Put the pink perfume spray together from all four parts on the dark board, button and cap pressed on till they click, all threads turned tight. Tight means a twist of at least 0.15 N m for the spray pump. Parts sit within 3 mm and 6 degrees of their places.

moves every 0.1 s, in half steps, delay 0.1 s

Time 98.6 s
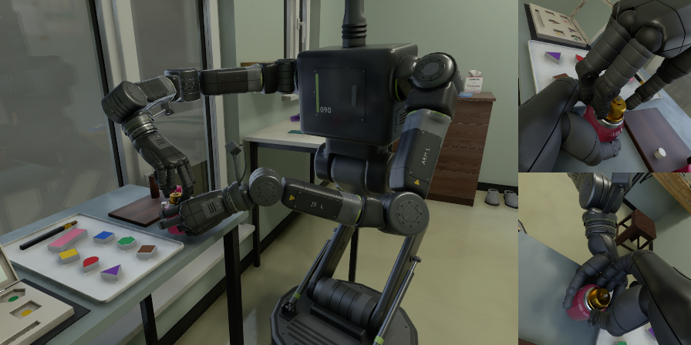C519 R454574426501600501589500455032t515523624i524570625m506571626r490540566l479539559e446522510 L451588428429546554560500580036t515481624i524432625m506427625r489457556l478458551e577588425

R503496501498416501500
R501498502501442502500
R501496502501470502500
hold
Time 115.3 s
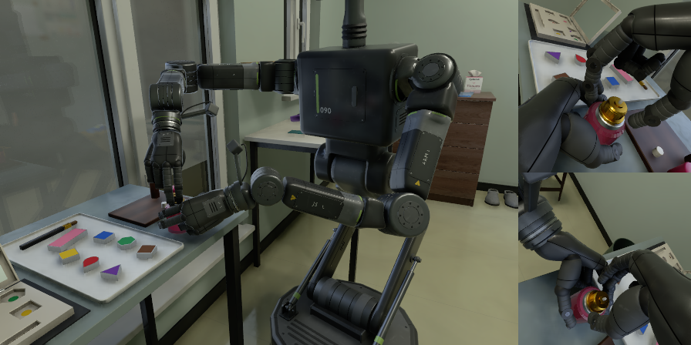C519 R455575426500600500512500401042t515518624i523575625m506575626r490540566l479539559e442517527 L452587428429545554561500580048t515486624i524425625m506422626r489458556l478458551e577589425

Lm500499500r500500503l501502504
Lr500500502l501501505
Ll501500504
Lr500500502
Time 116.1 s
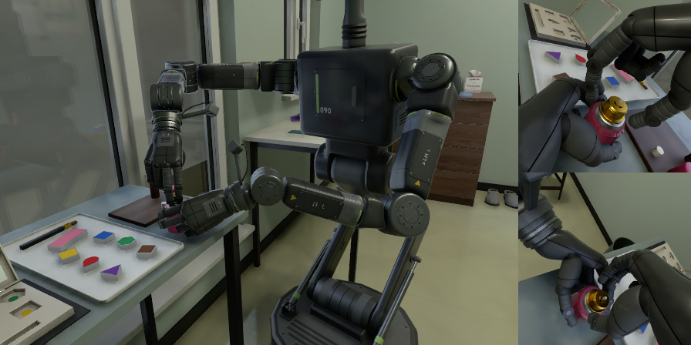C519 R454575426499600500512500401042t515518624i523575625m506575626r490540566l479539559e442517527 L452587428429545554561500580044t515483624i524425625m506424626r490460565l479461559e577589426

L503500501499498498500t506449477i497522493m499525489r500500497l501500497
Lt507442468i497528490m499530486r500500497
Lr500500497l501499497
Lt505443467i496530489m498534485
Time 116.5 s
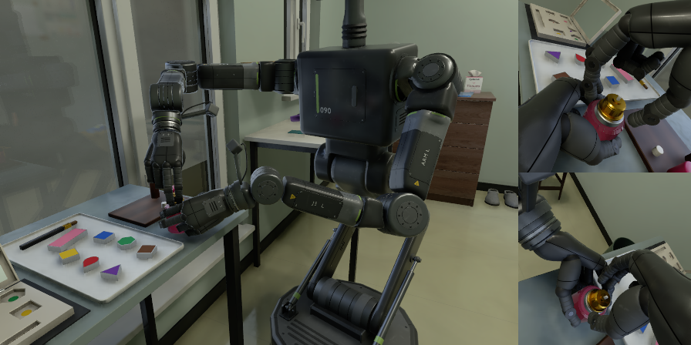C519 R454575427499600500512500401042t515518624i523575625m506575626r490540566l479539559e442517527 L452587429429546553560500580036t518478624i524429625m507425625r490459562l479461557e577589426

Lt504444467i496528489m497533485r500499497l501499498
L502498499t502450475i497525492m497530488l500500498
Lt500456480i499523493m498527490r500499498l500500498
Lt500454478m500528489r500499498l500500498
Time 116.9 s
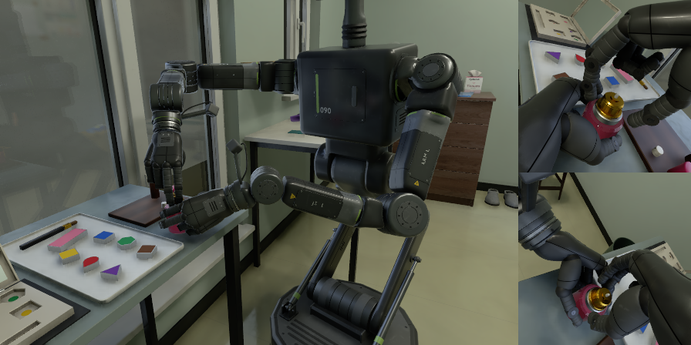C519 R454575427499600500512500401042t515518624i523575625m506575626r490540566l479539559e442517527 L452587429429546553560501580034t519477624i524430624m506425625r490458559l479460554e577589426

Lr500499498l500499498
Rt500501501i500499500m500498500 Lt500456480i498521493m499526490r500500498l500499498
R501496497503500498500t500506501i500494500m500493500 Lt500457481i498520494
R500494496510500496500t500512500i500488500m500487500
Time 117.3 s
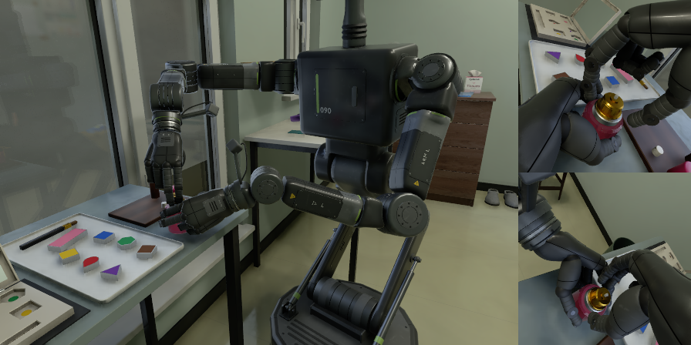C519 R454575427499600500512500401042t515518624i523575625m506575626r490540566l479539559e442517527 L452587429429546553560500580034t518477623i523430624m508425625r490456557l478459552e577589426

R501494494511500495500t500513500i500488500m500488500 Lt500458482m499525491
Rt500504499i500499500m500498499
Rt501519494i499493497m499492495r500501499l500500499 Lt500457481l500499500
Rt504540481i497483493m499481490r500500497l500500498
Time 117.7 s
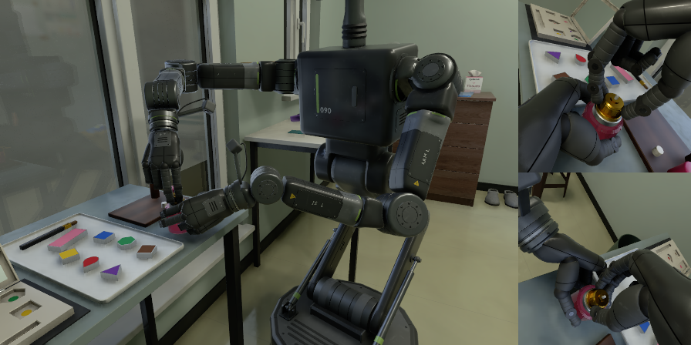C519 R454574426502600506512505401023t515527625i524565626m507565626r490540566l479539559e442517524 L452587429429546553560500580035t518477624i523430624m508425625r490456557l478459551e577589426

Rt508553465i496472487m498472484l501500497 Lt500456481m497526490
Rt507550466m499473485r500500497
Rt507551466i496471487m498471485r500500497l501501497
Rt507549467i493475488
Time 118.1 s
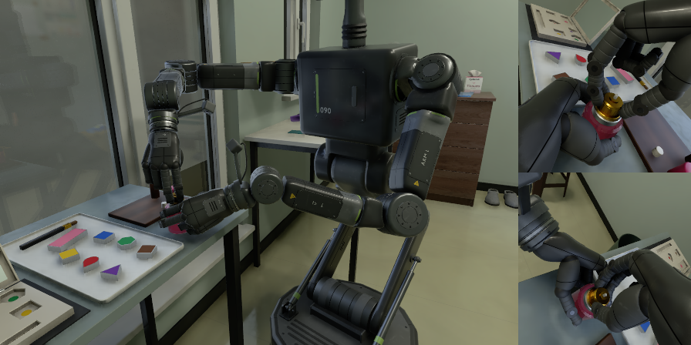C519 R454574426502600505512505401016t516532623i527562624m506565624r490540563l479539557e442517524 L452587428429546553560500580034t518477623i523430624m506425625r490456556l478458551e577589426

R502496499500504500500t507546471i493478490m500474487r500500497l500500498 Lt499456481i499521494
R502496499500510500500t506542476i496479491m500477488r500501497l500500498
R500498500501524502500t506538480i499481492m501479490l500500498
R497498499502538503500t506535483i500484494m499481491r500501498l500501498 Lt498456481i498520494
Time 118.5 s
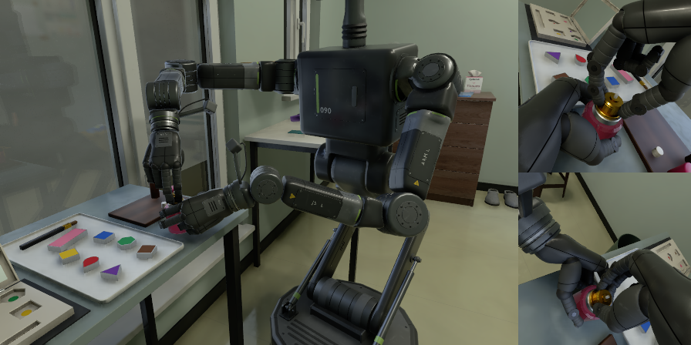C519 R455574426502600505510505401017t514532623i521562624m506565625r490540559l479540554e442517524 L452587428429546553560500580035t518477623i524430625m505425625r490456556l478458551e576589426

R500496500502546503500t506532486i499487496m496482493r500501498l500501498 L504500502501500502500
R500498500502548503500t507529488i497491497m496483494e504476491 Lt497457481m500526490
R497498499501550502500t510527489i498493497m498484494r500501499l500501499
R496498500502550503500t510526490i498495498r500501499l500501499
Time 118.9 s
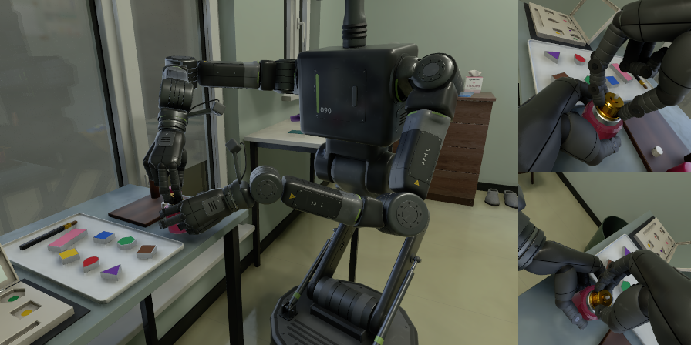C519 R455574426502600505483505402017t510531623i524559624m508566625r490541557l478541552e442514524 L452587428429546554561500580035t517477624i524430625m505425625r490456556l478458551e576588426

R496498500502550503500t511525490m498485494
R494498502502550503500t504526489i499496499m499480492r499501499 Lt498458482i497519495m500525490
R495498503502538503500t496519491i499494498m499484493 L507500496
Rt495512494i499492497m499488494 Lt499458483i497516496m499524491
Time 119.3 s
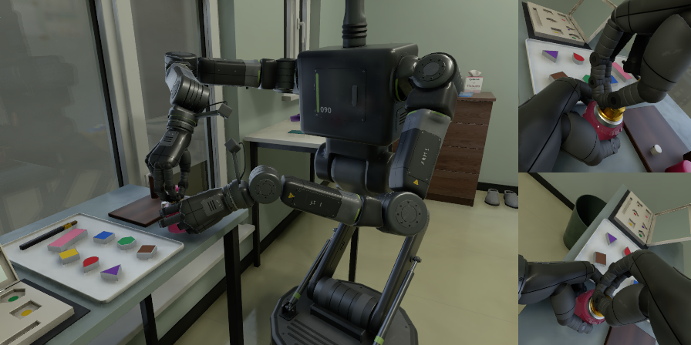C519 R455574425503600504453505412000t524547618i523557623m506560624r490542556l478542551e443512520 L451587429430546554561500579035t515478624i525431625m506426625r490456556l478458551e576588426

Rt495512495i499489496m499488495r500501500 Lt499459484i497514496m498523492
Rt495508497i499490497m500490496 Lt500460485m498522492
Rt495503500i499492498m500493498 Lt500461485i498513496m498521492
Rt495501500i499493498m500494498 Lt500462486i498512496
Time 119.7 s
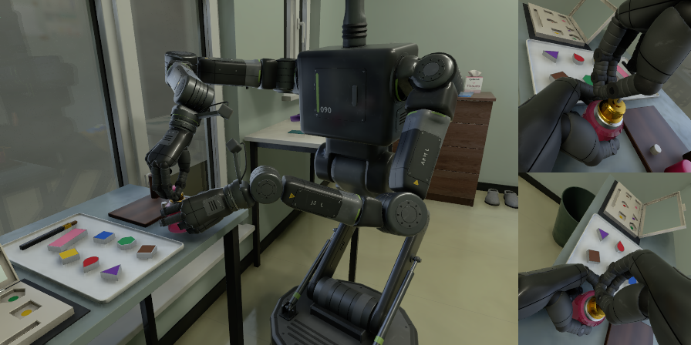C519 R455574425502600504446505416000t522551618i523559624m506556623r490543556l478542551e444511519 L452587429429546554560501580035t514479624i524432625m507426625r490456556l478458551e577589427

Rt494493503i499498499m499500500r500499502l501499502
Rt493480505i500506500m500509501r500498506l501498506 Lt501460485i497513496m499522492
Rt493473506i500511501m500514502r500497509l501497506 Lt501458483i497514496m499523491
R500504507t492470507m500514502l500499506 Lt501457483i497515496
Rt491467507m500508501r500499505
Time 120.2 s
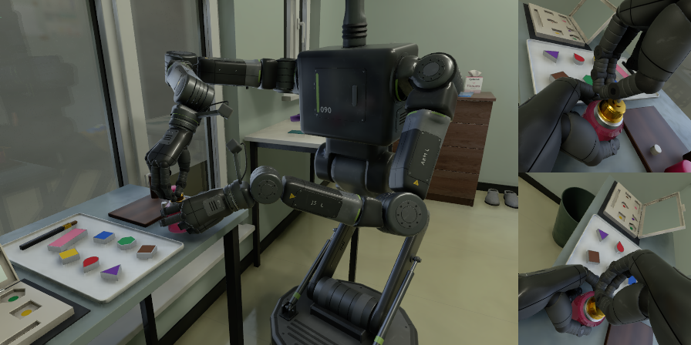C519 R455573425502600504446504416001t522548618i523564625m506563624r490541561l479539555e444511519 L452587429429545554560501580035t514479624i524432625m507426625r490456556l478458551e577589427

Rt490465506m500502500l500500502 Lt502457483
Rt489462505 Lt502458483
Rt487459504l501500501
Rt487457504 Lt502459484i498512496m498522492
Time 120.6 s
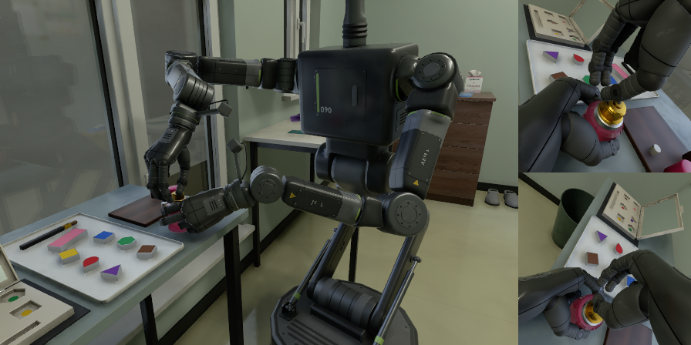C519 R454572424502600503446504416015t521541619i523570625m506571625r490540566l478539559e444511519 L452587430429546553560501580035t514480624i524433625m507426625r490456556l478458551e577589427

R503510512t486458503
R502502515t486458502 Lt504459485m498520492
R503490517t486458501
R500474519t489467500 Lt505457484m498520492
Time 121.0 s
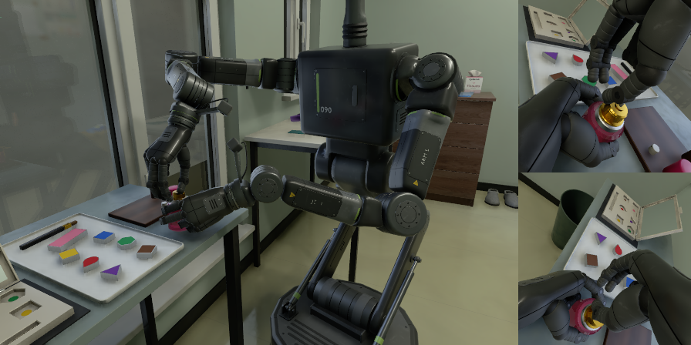C519 R455571424502600503446504416026t517530622i523570625m506570625r490540566l479539559e444510518 L452587430428546553560502580035t513481624i525433624m507427625r490456556l478458551e576589427

R498450508500500500500t504512501e502470511 Lt502457483i498514496m499522491
R494458516t508524502e501474516
R491474520t508524501e498486520
hold
